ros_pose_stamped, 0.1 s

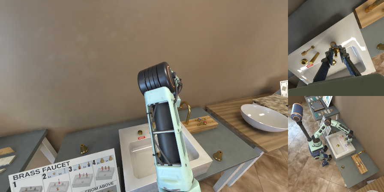R 515 -227 230, 0 0 -100, -26 -96 0, 23. Base. Camera 7 110 764, 83 -24 -51, -28 -96 0
pose: {position: {x: 0.5146, y: -0.2267, z: 0.2301}, orientation: {x: -0.991, y: 0.133, z: 0.000, w: 0.002}}
gripper: {position: 0.0229}
base: {forward: 0.0000, left: 0.0000, turn_left: 0.000}

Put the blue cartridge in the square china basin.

pose: {position: {x: 0.5264, y: -0.2164, z: 0.2234}, orientation: {x: -0.992, y: 0.128, z: -0.001, w: 0.004}}
gripper: {position: 0.0000}
base: {forward: 0.0000, left: -0.0001, turn_left: 0.000}
